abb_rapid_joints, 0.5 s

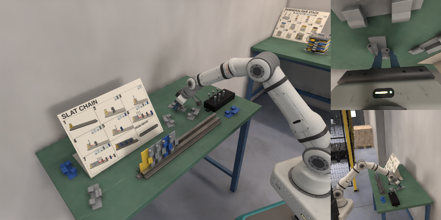R joints 61 41 85 16 23 154, 435 -630 21, 35 -41 -84, 75 66 -1, 22. Torso joints 382. Base. Camera 766 409 782, -20 -79 -58, -96 29 -6
MoveAbsJ [61.1,40.7,84.5,16.1,23.1,154.3], vmax, fine, tool0;
g_MoveTo 21.9;
Set_torso [381.6];
Set_base [0.0,0.0,0.0];

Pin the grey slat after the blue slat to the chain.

MoveAbsJ [60.3,36.8,82.6,9.0,28.8,156.0], vmax, fine, tool0;
g_MoveTo 0.0;
